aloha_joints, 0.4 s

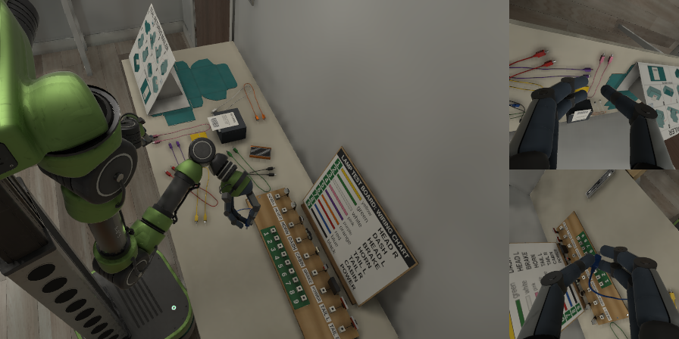R joints -22 -11 121 110 95 41, 391 -289 281, -8 -61 -79, -69 60 -40, 5, tips 0 -7 146, 12 17 147, -12 12 145. L joints -29 -30 120 -62 -95 -63, 340 258 167, 40 27 -88, 6 95 32, 18, tips 0 18 145, 12 -17 146, -12 -17 146. Torso joints 761. Base. Camera 37 -678 1252, 40 43 -81, 79 -60 7
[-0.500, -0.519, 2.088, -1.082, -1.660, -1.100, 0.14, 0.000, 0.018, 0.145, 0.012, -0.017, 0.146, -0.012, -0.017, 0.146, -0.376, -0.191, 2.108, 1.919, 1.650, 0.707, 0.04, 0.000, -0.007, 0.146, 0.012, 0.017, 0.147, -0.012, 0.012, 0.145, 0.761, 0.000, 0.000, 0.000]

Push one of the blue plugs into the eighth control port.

[-0.500, -0.519, 2.088, -1.082, -1.660, -1.100, 0.14, 0.000, 0.018, 0.145, 0.012, -0.017, 0.146, -0.012, -0.017, 0.146, -0.076, -0.205, 1.967, 1.998, 1.391, 1.103, 0.00, 0.000, 0.006, 0.140, 0.012, 0.017, 0.147, -0.012, -0.010, 0.135, 0.761, 0.000, 0.000, 0.000]
